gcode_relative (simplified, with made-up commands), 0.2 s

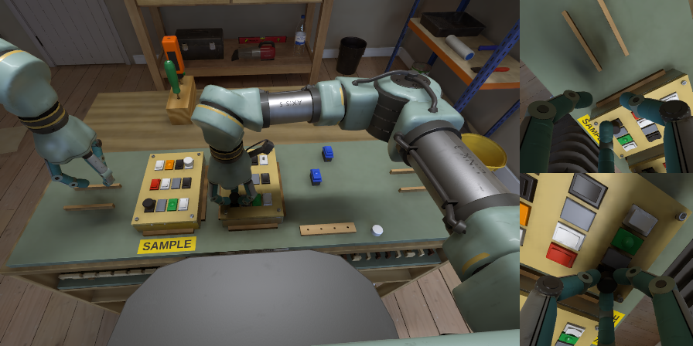R 414 35 87, 0 0 -100, -100 4 0, 19, tips 0 -16 146, 15 9 146, -16 9 146. L 446 325 148, 0 0 -100, 100 -1 0, 37, tips 0 27 146, 23 -14 147, -23 -14 147. Base. Head -4 52. Camera 101 -3 576, 61 -4 -79, -7 -100 0

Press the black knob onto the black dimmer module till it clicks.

T1 G91 G1 X-0.3 Y0.2 Z-1.2 A0.0 B0.0 C0.0 S4.2
T1 M100 (thumb) 0.0 -3.7 1.9
T1 M100 (index) 4.5 2.5 2.1
T1 M100 (middle) -3.9 2.0 2.1
T2 G91 G1 X0.0 Y0.0 Z0.0 A0.0 B0.0 C0.0 S37.1
